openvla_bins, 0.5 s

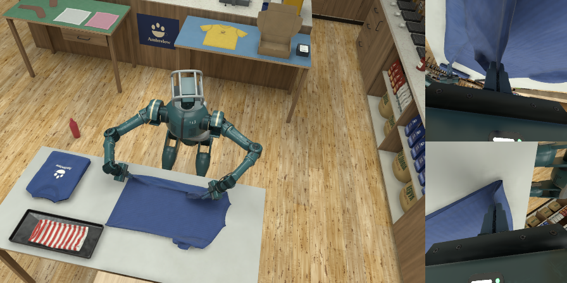R -528 223 2110, 39 33 86, 20 -94 27, 3. L -54 334 1980, -72 49 50, 23 84 -49, 3. Base. Camera 2618, 7 -66 -75

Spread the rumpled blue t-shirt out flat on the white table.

126 138 129 151 132 127 12 122 162 131 154 117 103 0 128 128 128
